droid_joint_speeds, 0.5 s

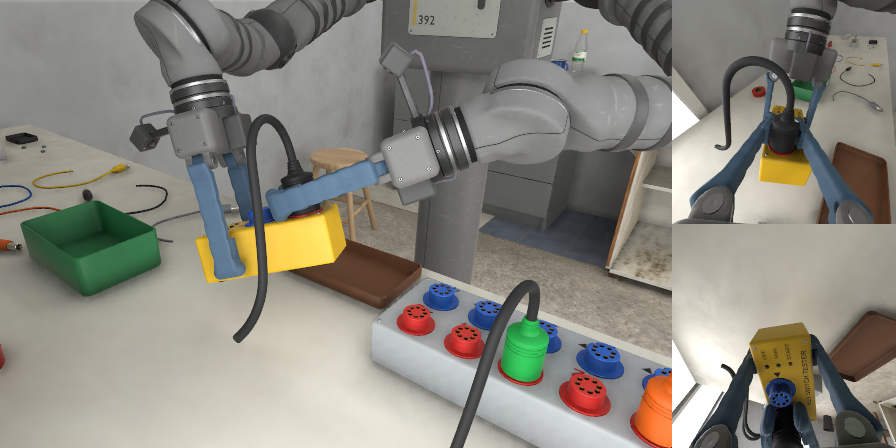R joints 68 -1 -47 43 89 -101 -52, 706 26 98, 9 35 -93, -90 -38 -23, 69. L joints 56 41 -61 87 114 -40 134, 679 75 167, 44 -80 -40, -90 -38 -22, 24. Camera 1043 392 364, -74 -52 -43, -58 82 0

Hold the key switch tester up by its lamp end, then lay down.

[0.00, 0.00, 0.00, 0.00, 0.00, 0.00, 0.00, 0.52, 0.55, -0.05, -0.49, 0.10, -0.55, -0.43, 1.13, 1.00]
